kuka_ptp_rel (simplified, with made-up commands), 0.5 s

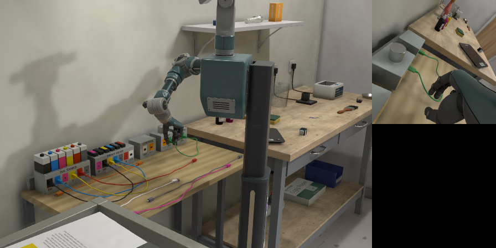R joints 83 42 -117 124 -101 104 28, 327 -201 85, 7 -7 -100, -49 -87 3, 24, tips 15 28 124, 23 67 126, 6 67 125, -10 40 66, -21 39 59. Torso joints 800. Base. Camera -288 1610 746, 28 -92 -29, -96 -29 2

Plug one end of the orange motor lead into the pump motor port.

PTP_REL {A1 -2.26, A2 -7.08, A3 6.05, A4 -16.37, A5 16.40, A6 -3.96, A7 14.38}
GRIP(25.0)
